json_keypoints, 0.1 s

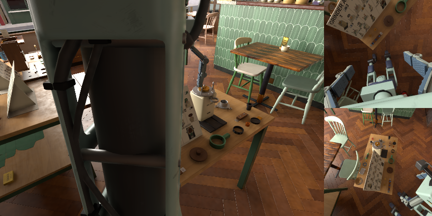R 427 -67 483, 0 0 -100, 0 -100 0, 138. Base. Camera -48 -26 734, 82 -1 -57, -3 -100 -3
{"arm": {"points": [426.8, -67.0, 603.4, 426.9, 11.9, 483.3, 426.9, -146.1, 483.4]}, "base": [0.0, 0.0, 0.000]}

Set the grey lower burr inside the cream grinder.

{"arm": {"points": [427.0, -66.8, 603.2, 427.1, 12.2, 483.3, 427.1, -145.8, 483.2]}, "base": [1.4, -23.9, 0.026]}
